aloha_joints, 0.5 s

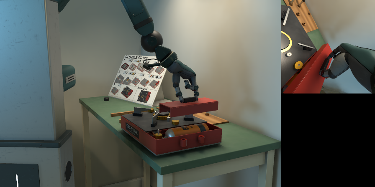R joints 85 29 125 -16 -34, 95 -515 170, -32 -19 -93, 52 -86 0, 29, tips 15 16 124, 15 75 125, 6 45 62. Torso joints 728. Base. Camera -916 -420 383, 98 7 -19, 7 -100 -1
[1.491, 0.505, 2.180, -0.280, -0.593, 0.30, 0.015, 0.016, 0.124, 0.015, 0.075, 0.125, 0.006, 0.045, 0.062, 0.728, 0.000, 0.000, 0.000]

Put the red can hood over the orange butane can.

[1.537, 0.629, 2.155, -0.383, -0.606, 0.15, 0.014, 0.029, 0.122, 0.016, 0.062, 0.123, 0.006, 0.045, 0.062, 0.728, 0.000, 0.000, 0.000]
